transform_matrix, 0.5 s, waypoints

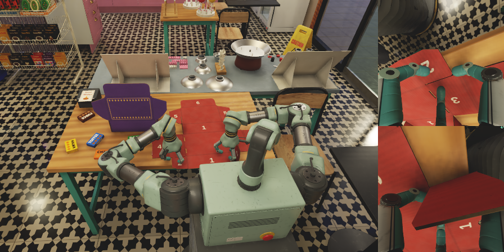R 447 -74 1, 0 0 -100, -65 76 0, 45, tips 0 -31 131, 27 15 131, -27 15 131. L 437 196 11, 0 -14 -99, -1 99 -14, 46, tips 0 31 132, 27 -16 133, -27 -15 133. Base. Camera -390 232 985, 73 -9 -67, -11 -99 1
right matrix: -0.759 -0.651 0.005 0.447 -0.651 0.759 0.002 -0.074 -0.005 -0.001 -1.000 0.001; gripper: 0.045; thumb: 0.000 -0.031 0.131; index: 0.027 0.015 0.131; middle: -0.027 0.015 0.131
left matrix: -1.000 -0.011 0.002 0.437 -0.011 0.990 -0.140 0.196 0.000 -0.140 -0.990 0.011; gripper: 0.046; thumb: 0.000 0.031 0.132; index: 0.027 -0.016 0.133; middle: -0.027 -0.015 0.133
base: 0.000 0.000 0.000

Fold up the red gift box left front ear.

right matrix: -0.758 -0.652 -0.001 0.446 -0.652 0.758 0.001 -0.075 0.000 0.001 -1.000 -0.008; gripper: 0.049; thumb: 0.000 -0.032 0.135; index: 0.028 0.016 0.135; middle: -0.028 0.017 0.135
left matrix: -1.000 -0.011 0.001 0.440 -0.011 0.990 -0.140 0.195 0.000 -0.140 -0.990 0.010; thumb: 0.000 0.031 0.133
